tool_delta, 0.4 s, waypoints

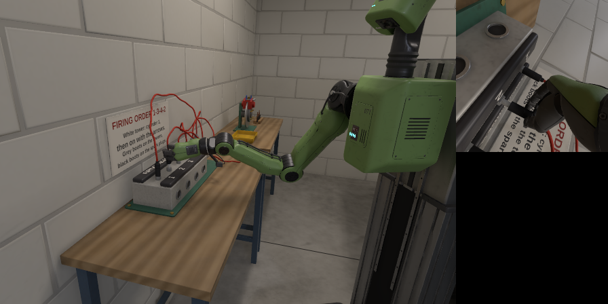R -215 345 1005, -74 18 64, -65 4 -76, 9, tips 16 33 125, 24 60 127, 5 54 125, -10 43 56. Base. Camera 516, 1 32 95, 100 -3 0

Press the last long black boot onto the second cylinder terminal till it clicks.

R506499501500500500491t503531487i496479491m500486492r500499500 B500500500
